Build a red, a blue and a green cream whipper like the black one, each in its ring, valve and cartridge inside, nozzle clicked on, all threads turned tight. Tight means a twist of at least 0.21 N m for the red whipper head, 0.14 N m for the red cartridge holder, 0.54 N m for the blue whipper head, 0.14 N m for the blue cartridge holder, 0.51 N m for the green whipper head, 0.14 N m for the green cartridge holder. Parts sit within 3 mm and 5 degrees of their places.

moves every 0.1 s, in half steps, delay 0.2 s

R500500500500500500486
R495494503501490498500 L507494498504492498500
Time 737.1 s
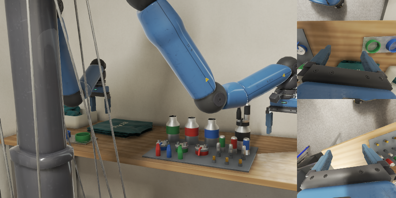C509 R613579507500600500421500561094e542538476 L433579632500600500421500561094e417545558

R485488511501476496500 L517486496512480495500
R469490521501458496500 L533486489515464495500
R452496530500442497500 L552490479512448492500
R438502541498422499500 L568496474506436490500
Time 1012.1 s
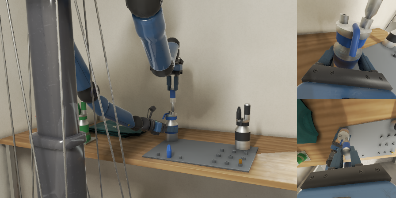C509 R527557646500600501591501458026e510519570 L528608651585526546548500412071e430545581

R500534500
R501534498
R501530498
R500524500
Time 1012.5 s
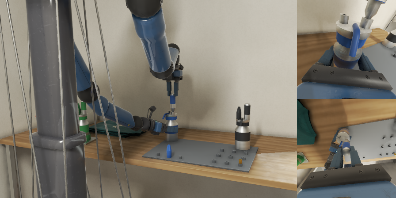C509 R527565646500600500591501458026e510521569 L528608651585526546548500412071e430545581

R500516500
R500508500
R498504499
hold
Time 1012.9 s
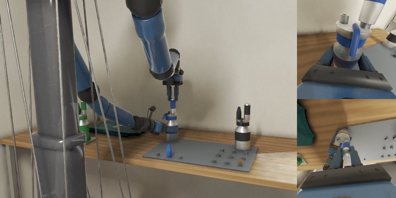C509 R527570646500600501591501458026e510521568 L528608651585526546548501412071e430545581

hold
R500502500
R500502500499508502500
R500502500500550500500
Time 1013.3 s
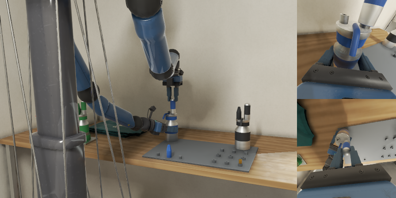C509 R527570646500600501591500458026e510522568 L528608651585526546548501412071e430545581

R500502500500594500500
R500502500500614500500
R500502500500620500500
R500502500500620500500
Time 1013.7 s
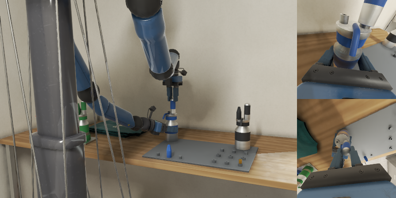C509 R527570646500600501562500421026e510521568 L528608651585526546548501412071e430545581

R500502500500618500500
R500502500500618500500
R500502500500620500500
R500502500502620501500
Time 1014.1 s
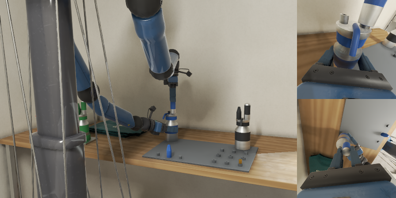C509 R527570646500600500477500403026e509521568 L528608651585526546548501412071e430545581

R500502500500620500500
R501502498500620500500
R501502498501620498500
R501502498501620498500
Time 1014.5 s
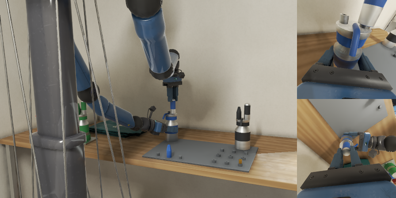C509 R527570646500600500410500457026e510521568 L528608651585526546548501412071e430545581

R501502498500620500500
R501502498500618500500
R501502498498618499500
R500502500498620499500
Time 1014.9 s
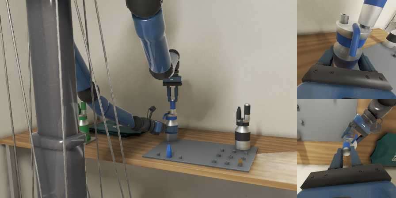C509 R527570646500600500410500545026e510521568 L528608651585526546548501412071e430545581

R498502499500620500500
R500502497500618500500
R500502497500618500500
R498502499500618500500
